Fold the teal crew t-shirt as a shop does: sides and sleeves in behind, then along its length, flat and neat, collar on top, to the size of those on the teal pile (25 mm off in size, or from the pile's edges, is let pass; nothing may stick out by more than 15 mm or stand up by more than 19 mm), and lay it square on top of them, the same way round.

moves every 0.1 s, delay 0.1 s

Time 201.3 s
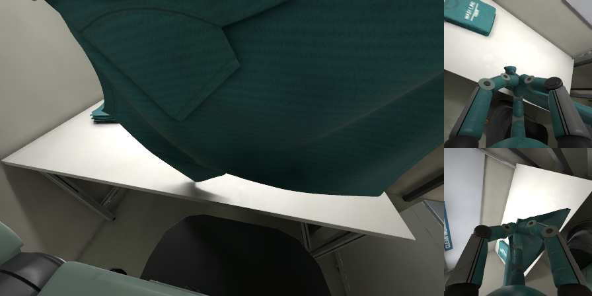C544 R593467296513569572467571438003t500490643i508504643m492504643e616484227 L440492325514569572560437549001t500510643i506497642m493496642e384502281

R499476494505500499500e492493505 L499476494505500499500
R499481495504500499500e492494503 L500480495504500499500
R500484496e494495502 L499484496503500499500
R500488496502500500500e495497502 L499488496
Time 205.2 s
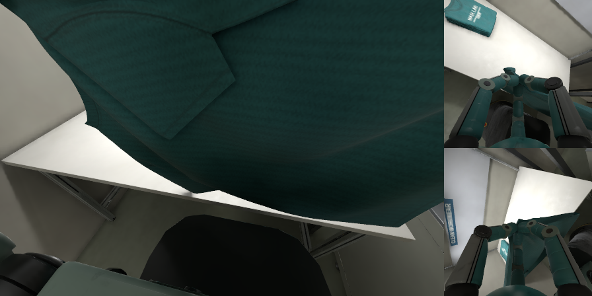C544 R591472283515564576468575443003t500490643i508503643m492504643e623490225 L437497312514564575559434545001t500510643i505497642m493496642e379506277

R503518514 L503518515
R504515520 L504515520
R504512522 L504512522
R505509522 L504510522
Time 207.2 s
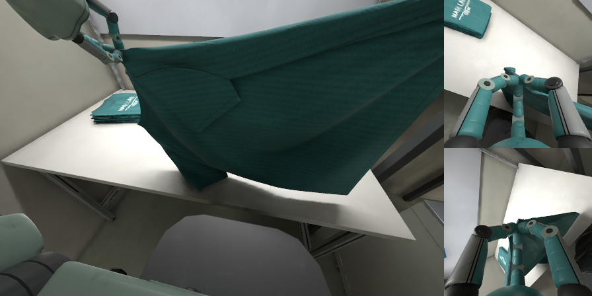C544 R598495319514567573467573439003t500490643i508503643m492504643e630505249 L444520348514567573560436548001t500510643i505497642m493496642e381522295

R504517518 L503518518500500500500
R504517518500500500500 L503518518
R504518518 L503518518499500500500
R504518518499500500500 L504517518
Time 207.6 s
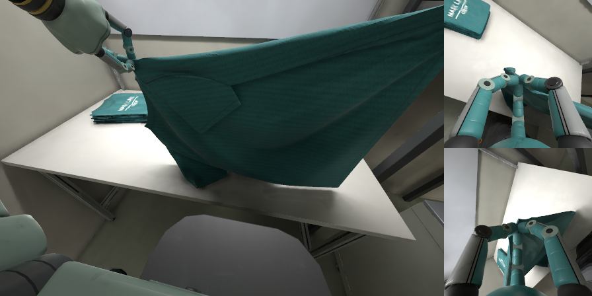C544 R599501325514567573467572439003t500490643i508503643m492504643e632509252 L445526354514568572560436548001t500510643i505497642m493496642e381526298

R504518518 L504517519
R503517518 L504517519
R503517518 L503517518499500500500
R503516518500500500500 L503517518
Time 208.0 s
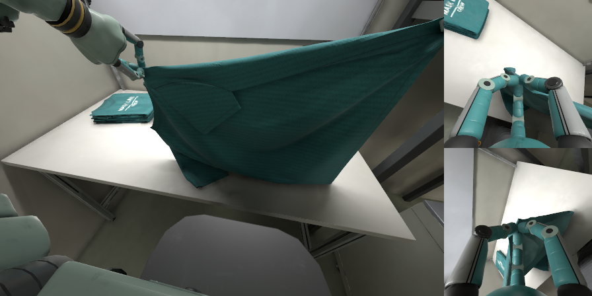C544 R600507332514568572468572438003t500490643i508503643m492504643e633513256 L447532361513568572560437549001t500510643i505497642m493496642e382529300

R504516518499500500500 L504517518
R504516518 L504517518
R504517518 L504516518500500500500
R504517518 L504517518
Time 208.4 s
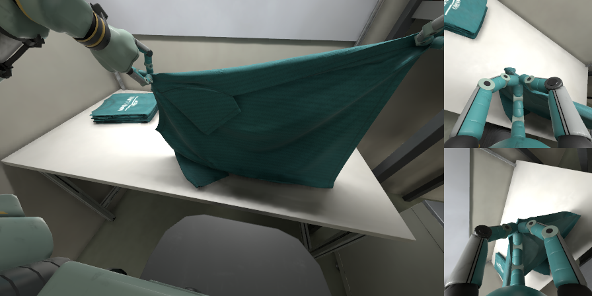C544 R601513338514569571468571438003t500490643i508503643m492504643e633517259 L448538367513569571560437550001t500510643i505497642m493496642e383533303

R504517518500500501500 L504517518499500500500
R504517518499500501500 L503517518
R504517517 L503517518
R503517517 L503517518
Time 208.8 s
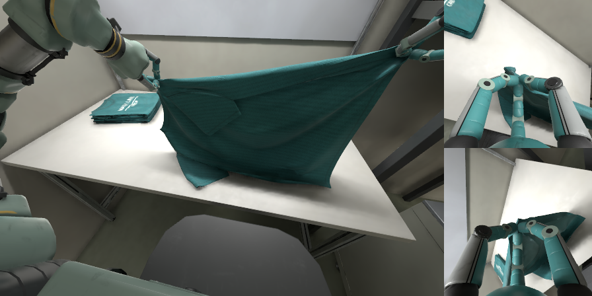C544 R603520346513570570467570437003t500490643i508503643m492504643e633521262 L449545374513570570560438550001t500510643i505497642m493496642e385536306

R503517517 L503516517500500500500
R503515516499500500500 L503515516
R503514514 L503513514499500500500
R502512512 L503512512
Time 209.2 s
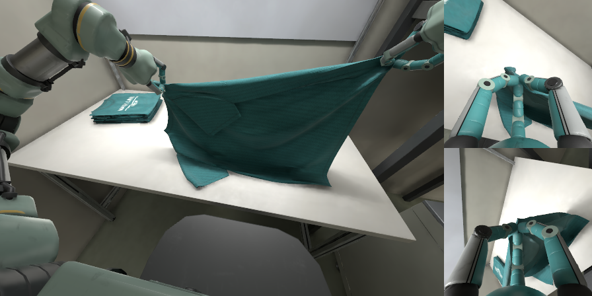C544 R604525351513570570467569436003t500490643i508503643m492504643e633524265 L450550379513570570560438551001t500510643i505497642m493496642e386539308

R502510510 L502510510
R502508508 L501509508
R502506506 L501506506
R501503504 L501504504
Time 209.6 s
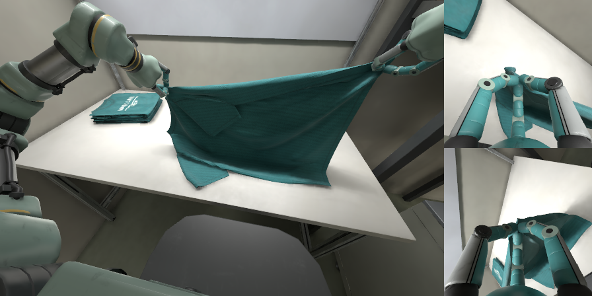C544 R604529354513571570467569436003t500490643i508503643m492504643e633526267 L451554383513571569560439551001t500510643i505497642m493496642e388541309

R500501502 L501502502
R500500500
hold
hold
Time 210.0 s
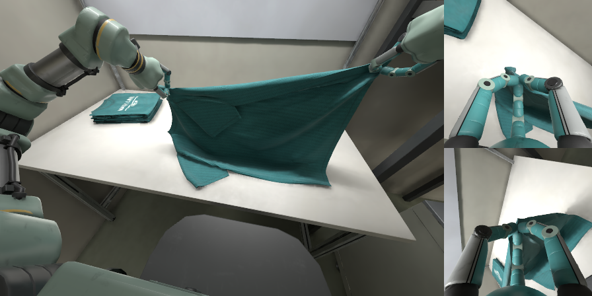C544 R604530355513571570467569436003t500490643i508503643m492504643e633526267 L451555384513571569560439551001t500510643i505497642m493496642e388541310

hold
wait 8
R500499497 L499498497 B501500500
R499499494 L499498495 B504500500
R499499491 L498498491 B507500500
